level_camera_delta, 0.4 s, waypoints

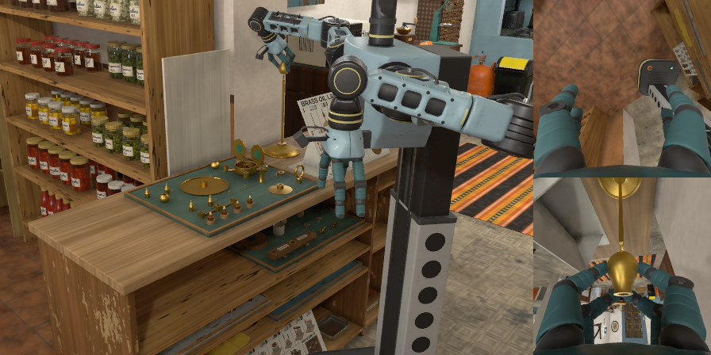R 83 397 2165, 48 80 37, -60 -1 80, 33, tips 19 -24 130, 19 25 131, -19 6 125, -19 -6 125. L 142 415 956, 0 100 0, -16 0 99, 112, tips 19 66 131, 19 -66 131, -19 -66 131, -19 66 131. Base. Camera 751, 1 37 93, 100 -1 0

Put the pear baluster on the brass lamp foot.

R500643499499500501485t500514496i502474489m500495498r500504498 L500500500500500500500 B500500500
